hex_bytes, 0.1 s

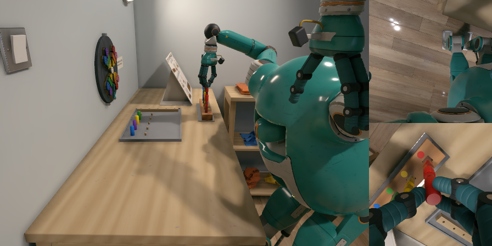R 109 262 1231, -6 100 -3, -71 -6 -70, 6, tips 0 -12 145, 12 10 146, -12 11 147. L 238 132 433, 0 100 0, -25 0 97, 126, tips 0 75 145, 12 -74 147, -12 -74 147. Base. Camera 441, 0 35 94, 100 0 0

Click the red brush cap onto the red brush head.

8017FB824800800800FFF800800800800800800800800800800800800800800800000800800800800800800800800800800800800
